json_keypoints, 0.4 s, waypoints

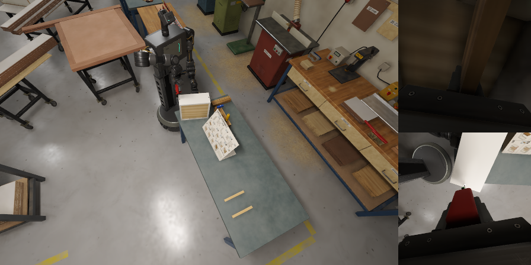R 437 -219 438, 0 0 -100, 99 -11 0, 42. L 552 -81 140, 79 -62 -1, 62 79 0, 16. Base. Camera 1291 -881 1575, -31 36 -88, 71 70 4
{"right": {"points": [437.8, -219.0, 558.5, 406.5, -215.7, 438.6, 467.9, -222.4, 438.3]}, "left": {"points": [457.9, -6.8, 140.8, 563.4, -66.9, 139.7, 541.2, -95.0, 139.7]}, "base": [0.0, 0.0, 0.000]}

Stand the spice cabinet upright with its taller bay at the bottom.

{"right": {"points": [451.0, -224.8, 601.5, 424.2, -219.5, 481.7, 475.4, -230.0, 481.2]}, "left": {"points": [457.8, -7.0, 140.7, 558.6, -72.8, 139.5, 546.3, -88.6, 139.5]}, "base": [-0.1, 0.0, 0.000]}
